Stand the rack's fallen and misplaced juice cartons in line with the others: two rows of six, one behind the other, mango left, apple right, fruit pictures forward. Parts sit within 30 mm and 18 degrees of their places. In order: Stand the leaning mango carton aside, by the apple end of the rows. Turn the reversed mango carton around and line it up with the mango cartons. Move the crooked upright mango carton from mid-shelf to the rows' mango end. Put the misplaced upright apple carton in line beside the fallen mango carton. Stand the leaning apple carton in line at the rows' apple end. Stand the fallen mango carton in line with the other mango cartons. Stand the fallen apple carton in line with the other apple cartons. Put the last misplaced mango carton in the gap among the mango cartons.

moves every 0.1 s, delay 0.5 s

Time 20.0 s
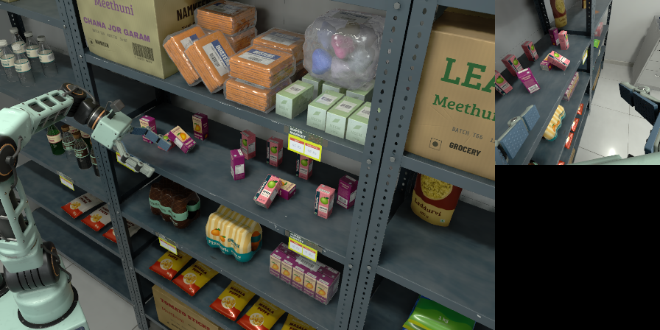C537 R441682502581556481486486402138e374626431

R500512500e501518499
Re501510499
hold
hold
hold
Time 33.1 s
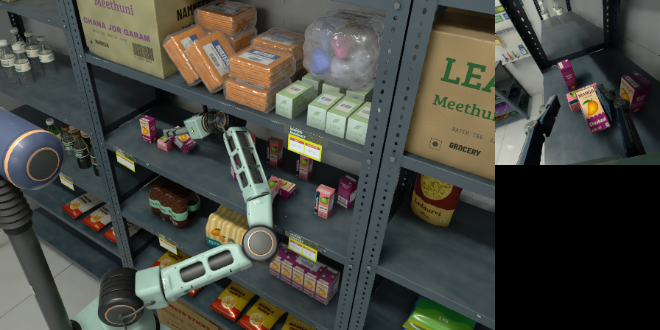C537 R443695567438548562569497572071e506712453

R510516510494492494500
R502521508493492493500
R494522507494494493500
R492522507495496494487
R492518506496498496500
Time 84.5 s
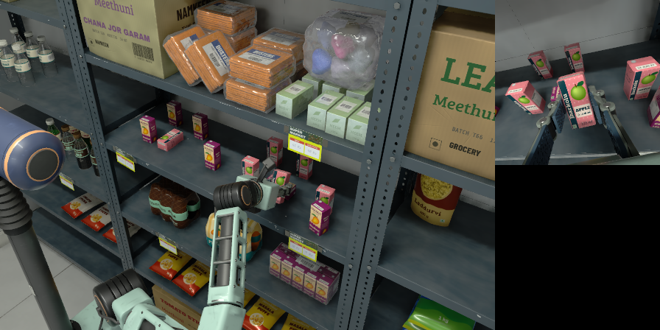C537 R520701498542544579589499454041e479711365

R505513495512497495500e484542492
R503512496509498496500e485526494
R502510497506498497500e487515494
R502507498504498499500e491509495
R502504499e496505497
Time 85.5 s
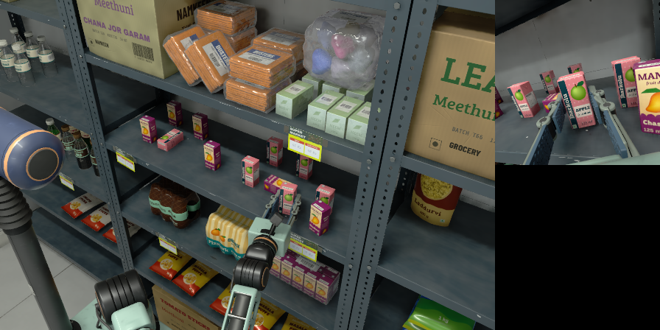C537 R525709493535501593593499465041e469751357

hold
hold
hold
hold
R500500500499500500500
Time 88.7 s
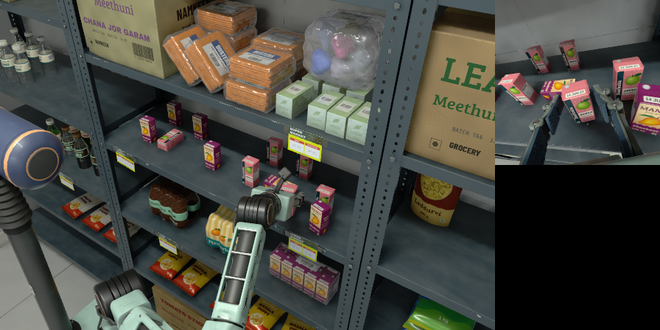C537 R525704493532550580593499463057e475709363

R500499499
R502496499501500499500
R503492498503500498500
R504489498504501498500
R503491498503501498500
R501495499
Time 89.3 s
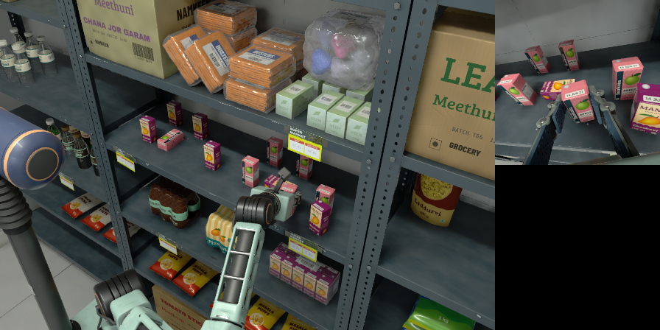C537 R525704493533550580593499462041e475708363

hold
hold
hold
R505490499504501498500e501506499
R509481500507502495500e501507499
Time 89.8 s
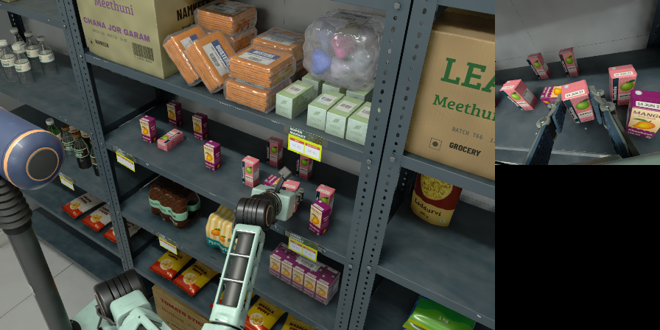C537 R526700492535546582592498461041e474709362

R512481505509503493500
R513486513510504493500
R515492522510504494500
R516498527508504495500
R518502529506504496500
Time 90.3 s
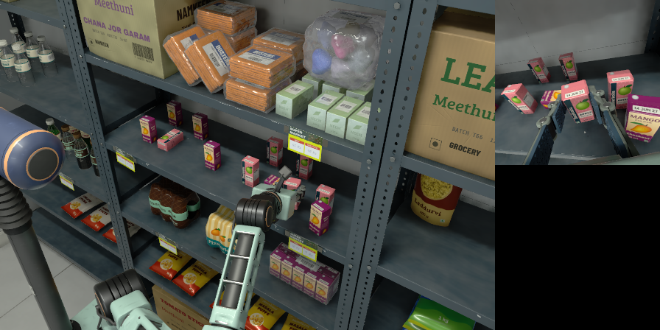C537 R528697492537542583592497460041e475710362

R520503527503504498500
R523503522500504501500e517488521
R526502516497504503500
R531502509494505505500
R534503505491506508500
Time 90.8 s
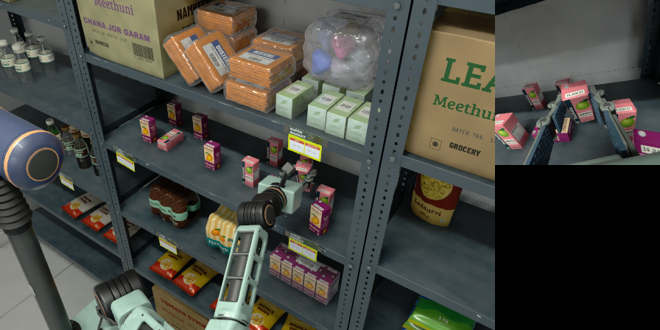C537 R536692502547524585588494453041e477709364

R532509503490506509500
R530515502490505508500
R524518502492504507500
R517517502494502505500
R511514502496501503500
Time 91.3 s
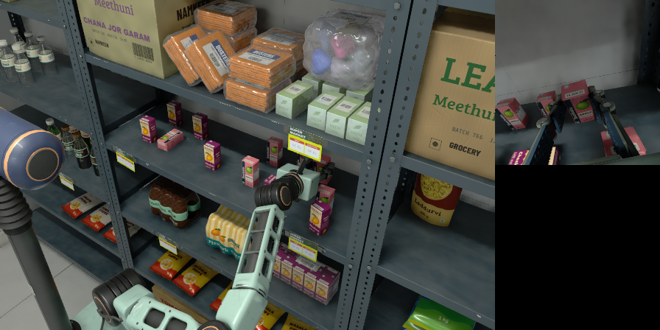C537 R551693511552530580584496447041e485701375

R508511502498501502500
R503506501499501501500
hold
hold
hold
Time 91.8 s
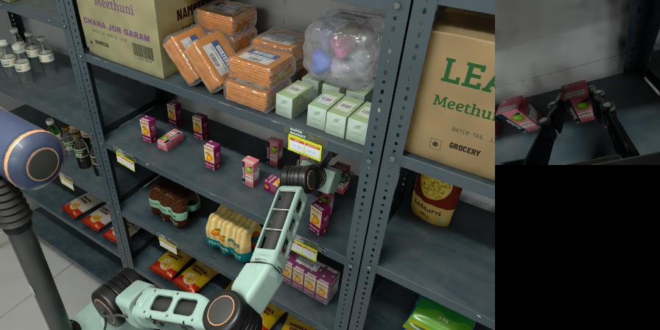C537 R564701512551549570581498442041e491695387

R500501500499500500524
hold
R500500500500500500500
R500500500
R500498499
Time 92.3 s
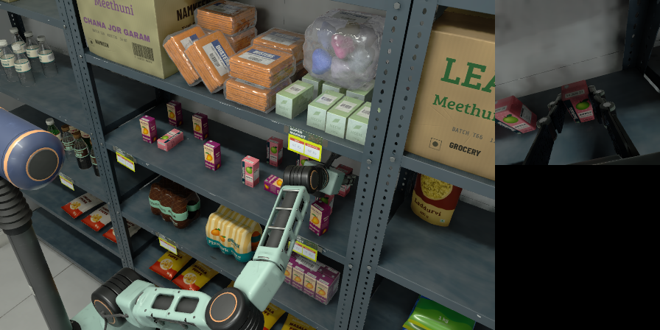C537 R565703513552550569581499441041e492695389

R495491492502499499500
R489482484504497499504
R486477478504494499500
R487477476504492498506e497522481
R488481476505488499500e502532483
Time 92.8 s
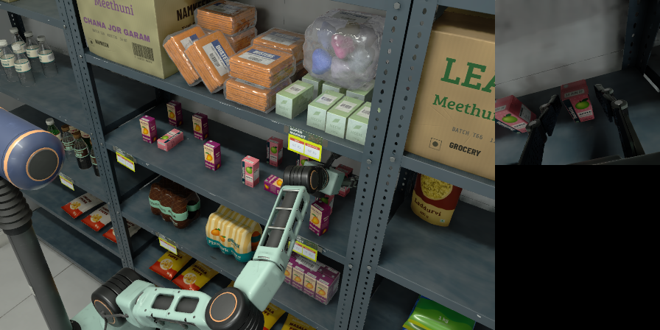C537 R566703513552551569581498441065e492695389

R489486476505485500500
R487489475504483499500
R482492476504482499500
R474495476504482499500
R467497478504482499500
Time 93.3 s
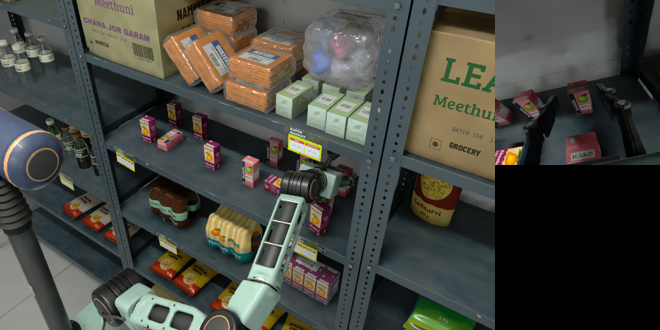C537 R559693503546545577586500449072e489700381

R458499483503482499500
R453503491502483498500
R455508500501483498500
R461513509500484499500
R467519519498483500500
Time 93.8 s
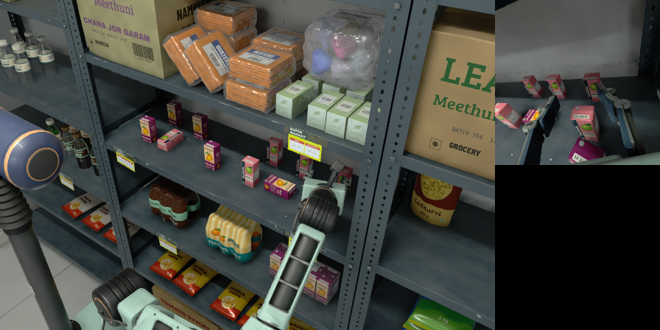C537 R547688488517537592598501482071e490721374

R472521527497482499500
R479517532496483499500
R483512534495483499500
R486508534494483498500
R490505532494484497500
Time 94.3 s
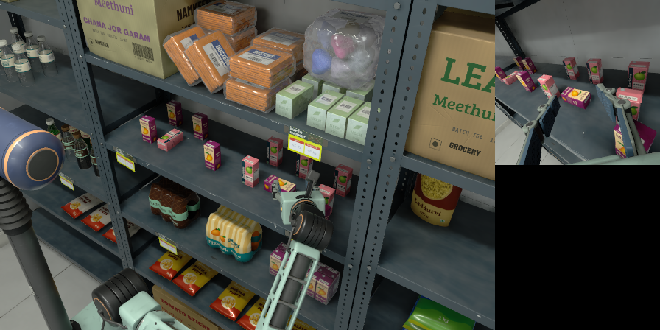C537 R526693488493535593600499508071e491729374

R497505528494484497500
R503506523495485497500
R504504516496487497500
R503502510496490497500
R502500505
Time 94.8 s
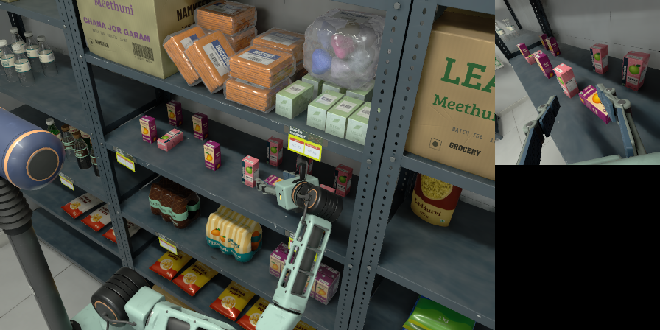C537 R516700506464544583592498540071e502728391

R501500501499499499500
hold
hold
R502500503498497498500
R504501505497494497500
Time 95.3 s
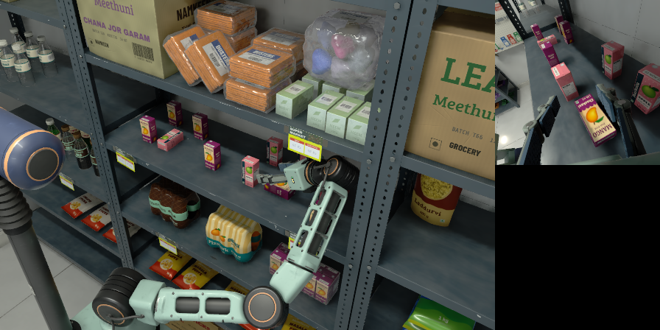C537 R517701515448552568579498561071e508719413

R504505507495491496500
R505509505494489495500e498478529
R504512503494489494500e496480524
R503514500494491494500
R502515499495493494500
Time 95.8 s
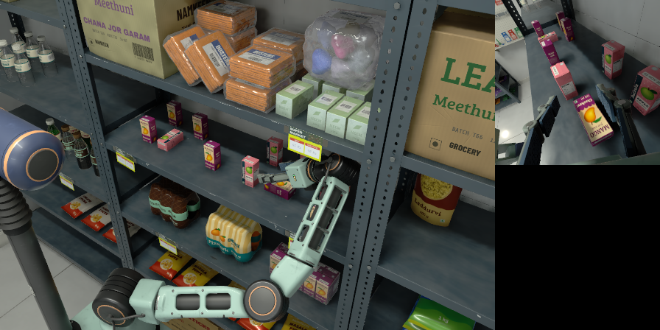C537 R517701516447555565577498564071e509717416

R501514500496495495486
R501512500497497496500
R502510500498499497500
R500506499499499499500
hold
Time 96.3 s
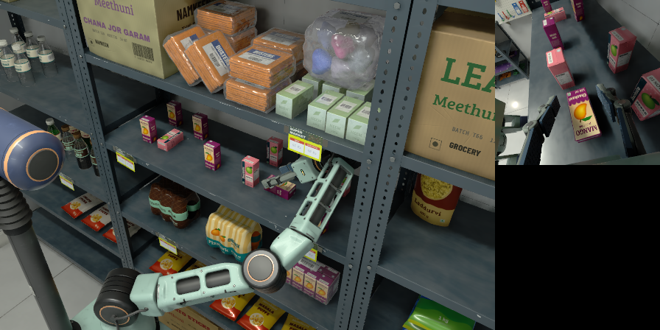C537 R520708517443567547563499578071e508708431

R500500500
R500500500500500500482
hold
hold
hold
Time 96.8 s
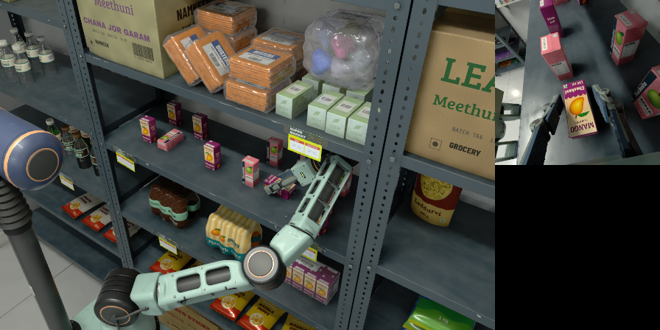C537 R520712517444571543560499580057e508708432

R500499500
R501497501501500500500
R501494501502500500500
R501491502504501500500
R501489502505501501500
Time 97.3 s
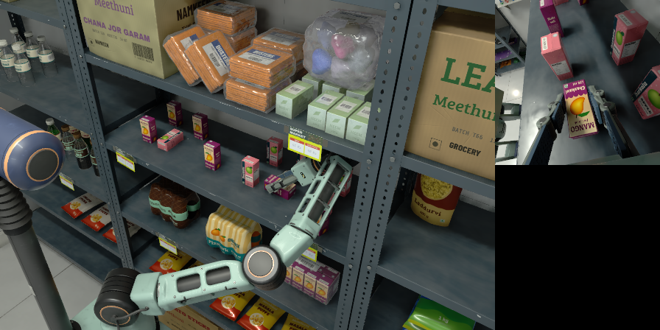C537 R520712517444571543560499580042e508708432

R501492500504500501500
hold
hold
hold
R501493502505501500500
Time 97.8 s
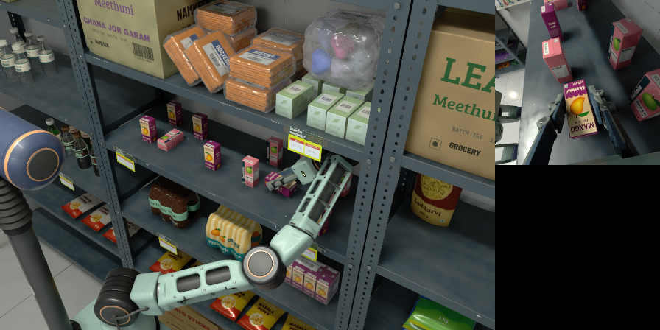C537 R520709518444569546561496579041e508708432

R502485504510502500500
R504483505514502499500
R504486506517502497500
R505489507518503495500
R505490506517504493500
R504491507516505492500
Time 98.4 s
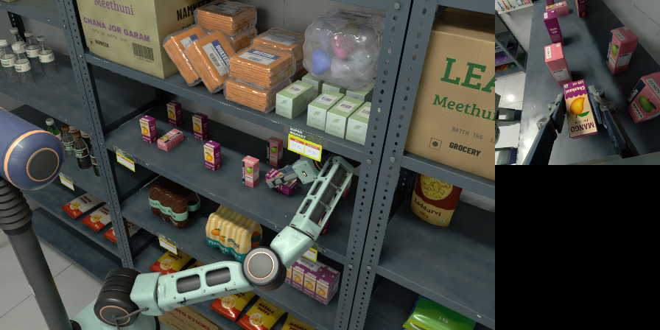C537 R521706519444565552561490579041e508709429

R503491507516505491500
R501491506516504490500
R498490506515504489500e498518480
R494490508515503488500e497512480
R489489509514500487500e497511485
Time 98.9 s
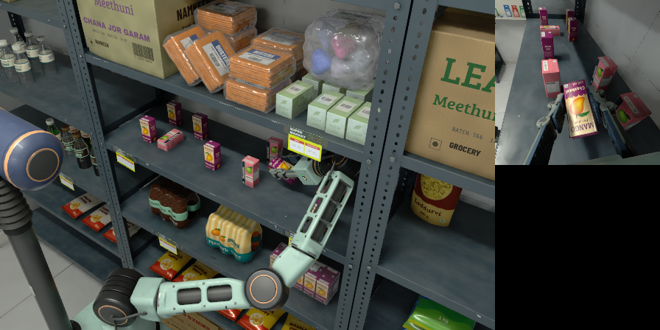C537 R523700522453551572563462568041e509718418

R487490510512497487500
R488490510510495486500
R491492509509493486500e502504508
R494493508509492485500e501498505
R496492509509492485500e502497509
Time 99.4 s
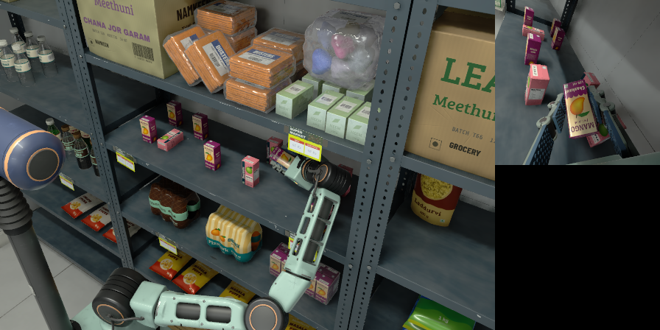C537 R522695526467536587555432549041e508727408

R494492511508493485500e502500511
R491494514508494485500
R487493515509494484500e502499510
R484494515509495484500e501495505
R482496517508495484500e501496507
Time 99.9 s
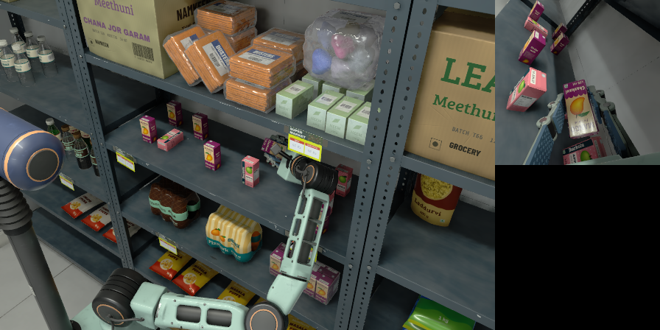C537 R517690531466529589531414540041e509728410

R482498520507497484500e502498511
R483501523506498483500e501497509
R487504521504501482500e500492505
R491507519502503482500e500491504
R492506515501504482500e499488500
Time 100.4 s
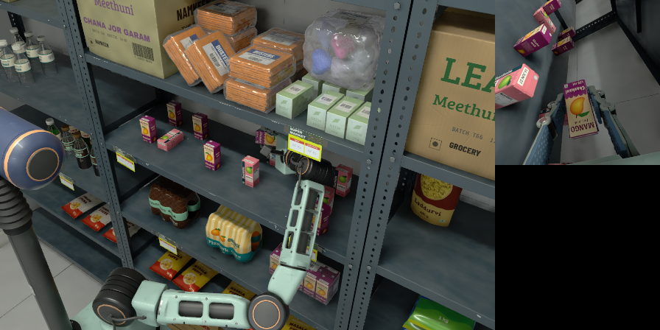C537 R510686540463526589496403526041e510727416

R492508512500506482500
R492507509499506482500
R492507509497506482500
R492508509496506483500
R492508509496506483500
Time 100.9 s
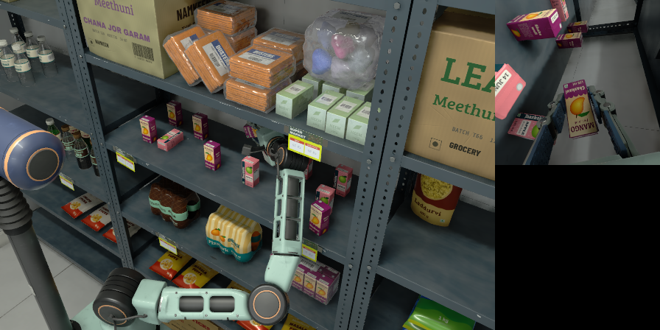C537 R503688550471529591466408519041e510724420

R492507508495506483500
R492508509494505483500
R492509509493505484500
R492509510492505484500
R491510510491505484500
